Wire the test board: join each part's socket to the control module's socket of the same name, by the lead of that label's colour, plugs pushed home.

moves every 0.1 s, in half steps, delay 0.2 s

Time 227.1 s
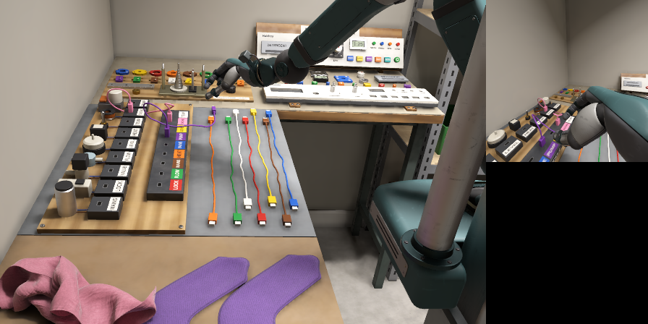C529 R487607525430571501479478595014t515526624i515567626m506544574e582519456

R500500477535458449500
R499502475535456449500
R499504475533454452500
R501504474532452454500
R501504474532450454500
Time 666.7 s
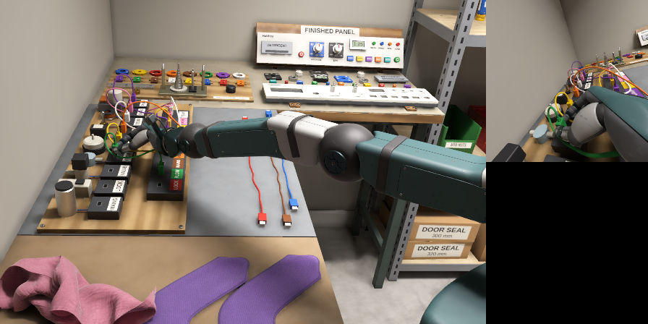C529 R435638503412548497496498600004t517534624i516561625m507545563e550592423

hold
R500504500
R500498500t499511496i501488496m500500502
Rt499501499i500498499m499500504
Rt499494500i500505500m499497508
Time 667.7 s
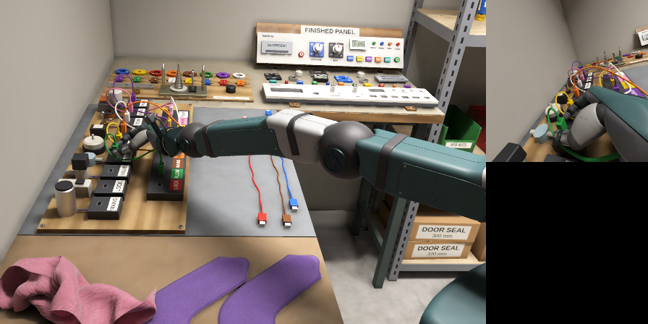C529 R435638502413548497495499600014t515527624i515568625m506543573e550591423

R496478501m500500501
R498486501
hold
hold
hold
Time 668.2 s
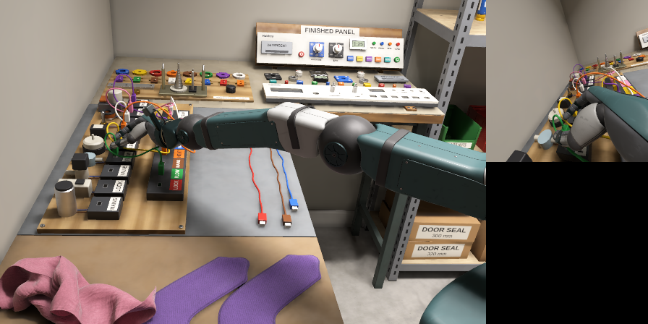C529 R434633503413548497495498600014t515526624i515567625m506543574e550588423

Rt500503500i500496500
hold
Rt500503500i500495500
Rt500503500i500495500
Ri500495500
Rt500503500i501495500
Rt500503501
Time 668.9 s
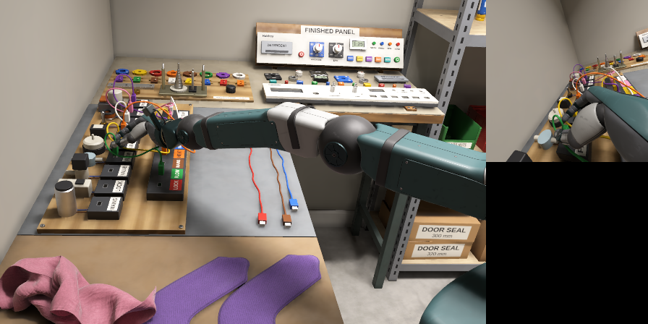C529 R434633503412548497495498600008t515530624i515562625m506543574e550588423

hold
Rt500504500i500499500
Rt500502499i500498499
Rt500507498i501493498m500500498
Rt500502499i500498499m500501500
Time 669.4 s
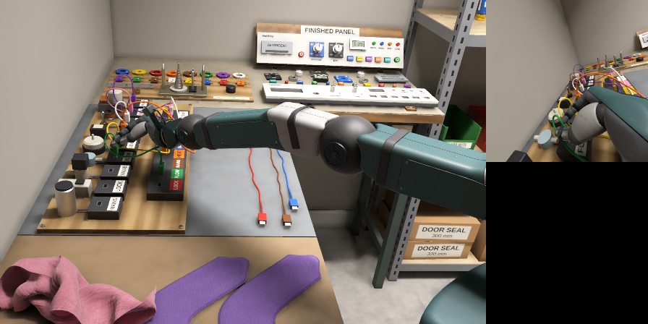C529 R434633503412548497495498600001t516534625i516557625m506543574e550588423

Rt500507498i501494498m500500498
Rt500509497i501492497m500500497
Rt500505499i500496499
Rm500500497
Rm500500497
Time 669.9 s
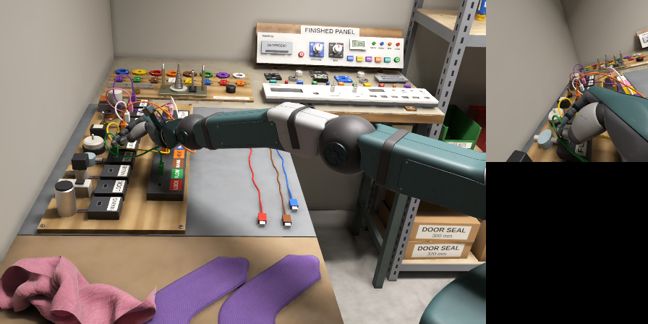C529 R434633503413548497495498600000t516538623i517553624m506544571e550588423

Ri501495499m500500497
R500502500m500500497
R500504500m500500497
R500510500i500496499m500500497
R500516500i500497499m500501498
R500520500t499504499i500498499m500501500
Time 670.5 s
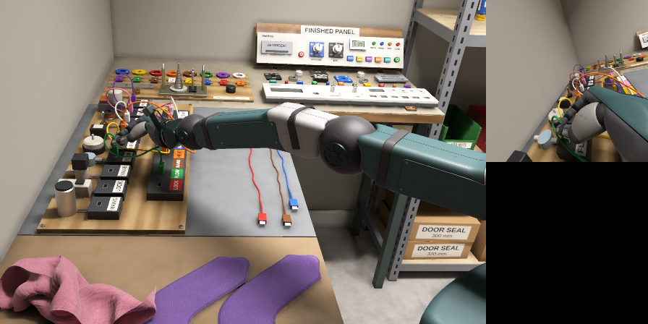C529 R434633503412548497495498600000t516537624i517553625m506544566e550589423

R500526500m500500502
R500530500
R499534498m500499502
R499530498t498504499
R501532497t498505499i500496499
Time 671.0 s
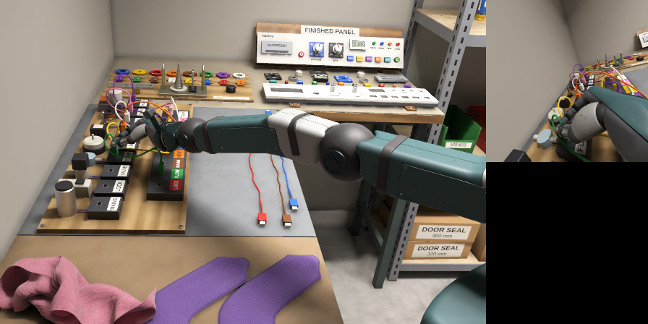C529 R434635503412548497495498600000t517537624i517554625m506544567e550592423

R499534498t498506499m500500499
Rm500501498
R499530498t498505498i500497499
R499524498t498504499i500498500m500500501
R499516496i500499500
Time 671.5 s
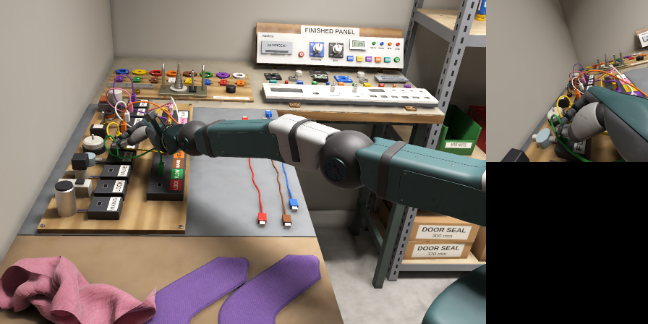C529 R434636503411546498496497600000t517537625i517553625m506544566e550595423

R499506496t498503499m500499503
R499500498
R499500498m500500502
Ri500498499m500500502
Rm500500502
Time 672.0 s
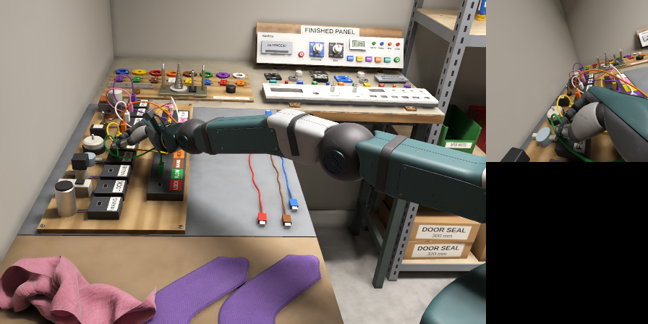C529 R434636503412548497495498600000t517537624i517555626m506543569e550591423

Rm500500502
Rt499500500i500498500
R500500500t499496500i500503500m500500502
Rt499492501i499508500m500500502
Rt499491500i499509499m500500502
R500498500i499508500
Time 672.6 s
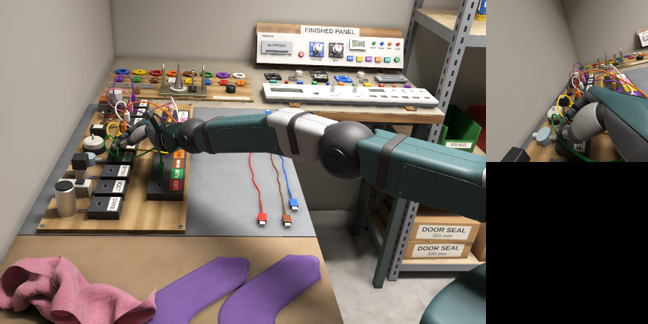C529 R434636503413548497495499600002t516534624i516558626m506543573e550591423

R501496502m500500501
R501494502i500502500
hold
hold
hold
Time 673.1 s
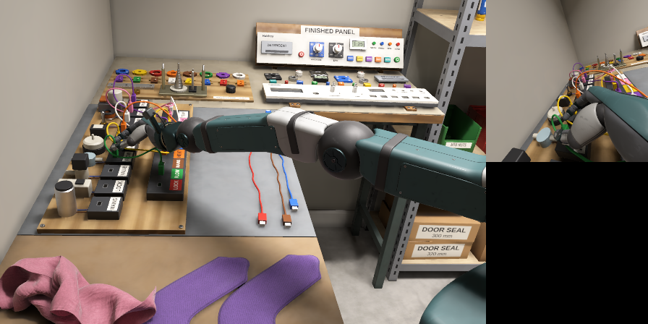C529 R434635503413548497495498600012t515528624i515566625m506544574e550590423

R506496500t500498500i500501500
R513488500
R523478500500502500500
R537470501
R560456501500504500500
R584446497499506498500
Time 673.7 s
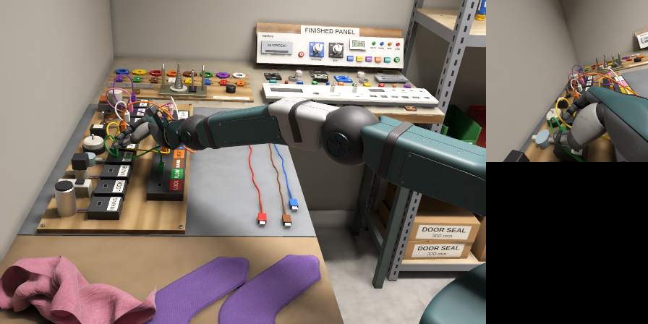C529 R438632503412548498497498600014t515526624i516567625m506544574e551577423

R607440495499508498500
R619440493500510500500
R625440492500512500500
R623442487499510498500
R618446467503506490500
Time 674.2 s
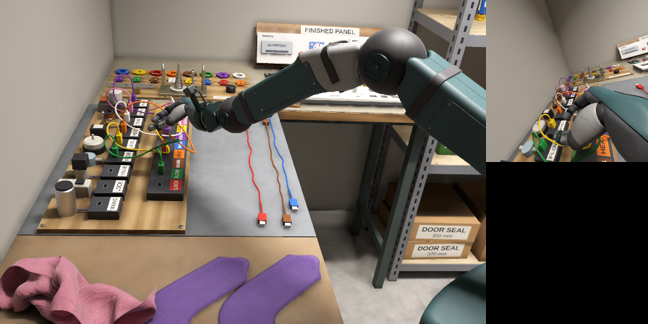C529 R460619503412548504503498600014t515526624i516567625m506544574e561549422

R602456441509496479500
R570472406520482467500
R539490379525468457500
R519500367527460452500
R515500362530456453500
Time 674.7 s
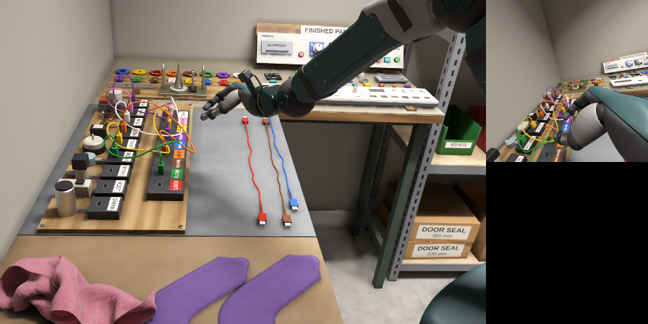C529 R489607490419559508502489599014t515526624i516567625m506544574e578523410

R514500358532452454500
R514502358531450457500
R513504357531446457500
R513504355534444458500
R513502355535440462500
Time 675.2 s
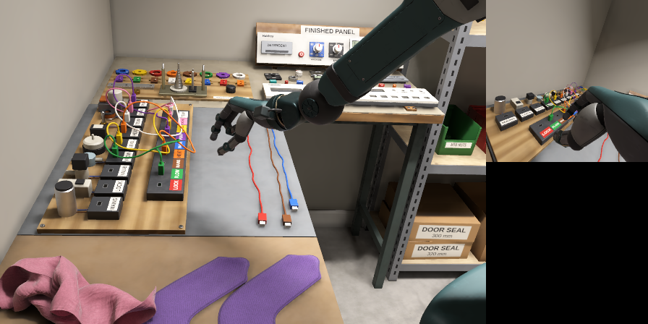C529 R496608454448585502456471585014t515526624i516567625m506544574e588511392

R513502355536438463500
R513504357534436466500
R516506358536434470500
R517506360535432472500
R516504364533432475500
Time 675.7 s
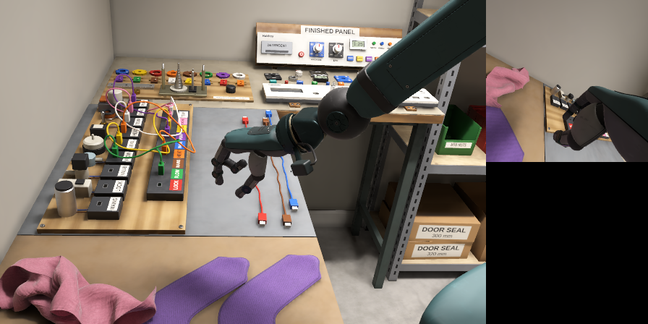C529 R503609418476596513411473537014t515526624i516567625m506544574e600505378

R517504366535430479500
R516506370534430481500
R514506388527440486500
R510504411520454491500
R506500447511472496500
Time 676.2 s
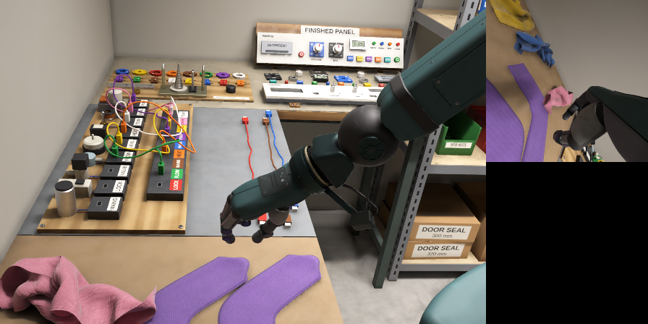C529 R509611383482592535406494466014t515526624i516567625m506544574e610503371

hold
R498500490
hold
hold
hold
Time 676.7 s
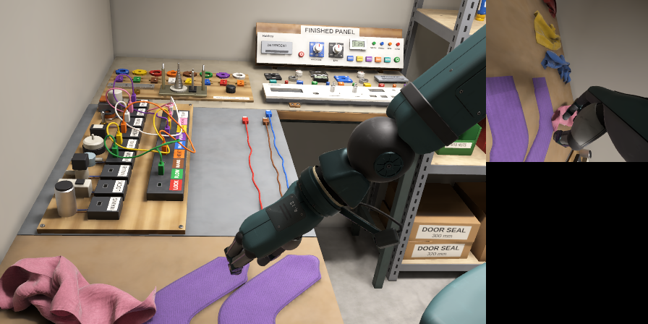C529 R510611374478590538413500451014t515526624i516567625m506544574e610503370

hold
R499500498
hold
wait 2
B500500497
B500500486
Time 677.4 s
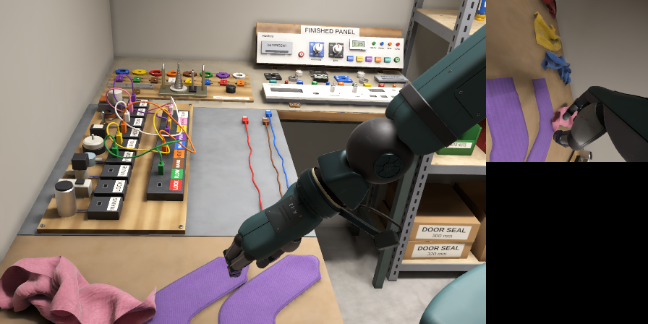C529 R510611373478590538413500451014t515526624i516567625m506544574e610503370

B500500471
R499500503 B500500456
B500500444
R501500502 B500500434
B500500428
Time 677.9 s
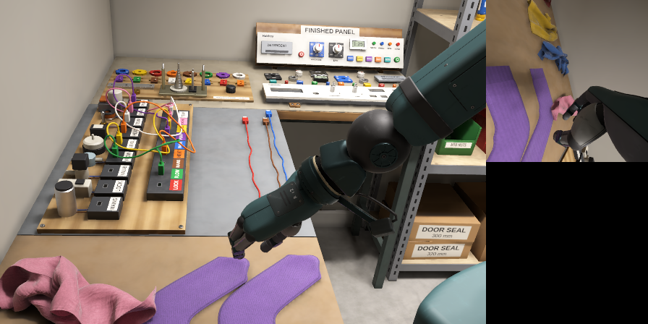C529 R512611387483590540408500462014t515526624i516567625m506544574e612503372

B500500427
B500500430
B500500434
B500500442
B500500453
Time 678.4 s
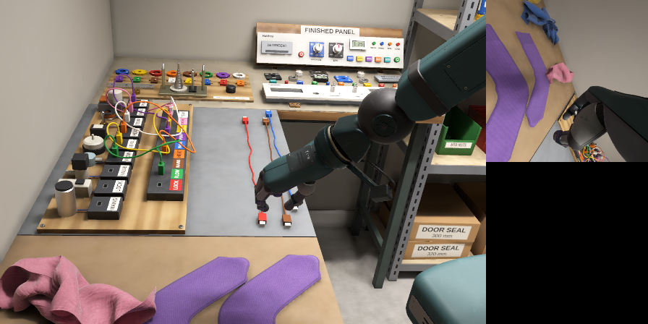C529 R524611416494590544401500487014t515526624i516567625m506544574e616503375

B500500467
B500500482
R499500498 B502500495
B510500499
B521500496
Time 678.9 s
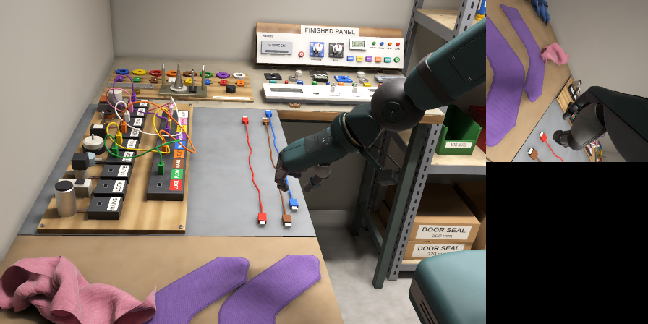C529 R531611426499590544400500498014t515526624i516567625m506544574e618503376

B532500492
B541500490
B550499488
B557499486
B562499485
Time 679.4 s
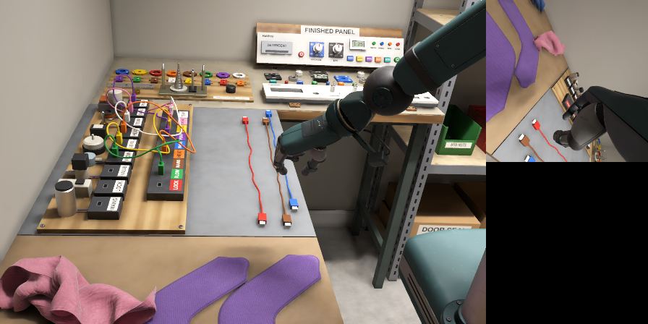C529 R532611446500590544400500501014t515526624i516567625m506544574e618503394

B566499485
B568499484
B568499484
B566499484
B561499486
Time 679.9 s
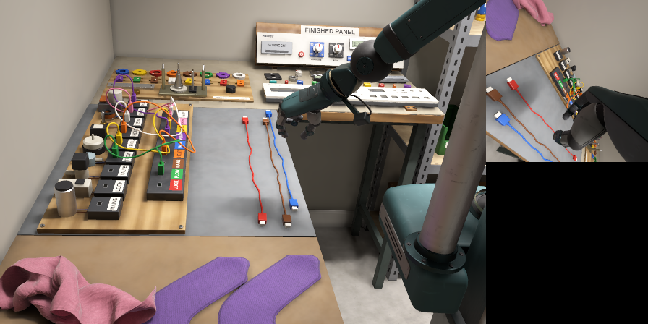C529 R536611483502590544400500506014t515526624i516567625m506544574e618503422

B556499487
B549499489
B540500491
B530500494
B521500495
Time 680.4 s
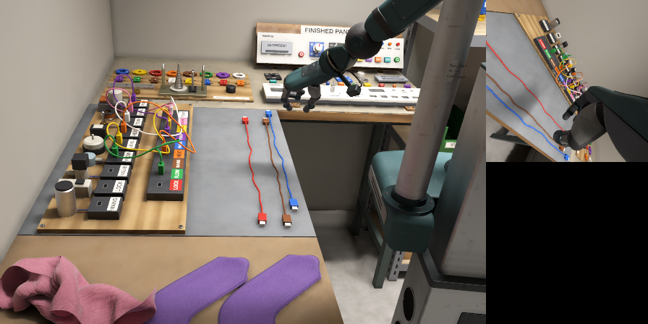C529 R541611518504590543401500511014t515526624i516567625m506544574e621503454

B510500497
B506500500
B512500502
B524500506
B535500509
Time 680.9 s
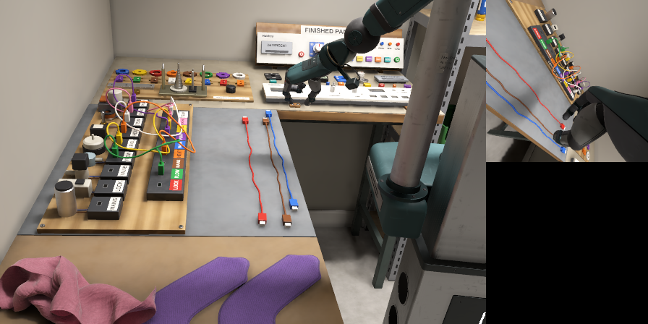C529 R543611527505590544401500512014t515526624i516567625m506544574e621503464

B544500511
B552501513
B559501515
B564501515
B566501515
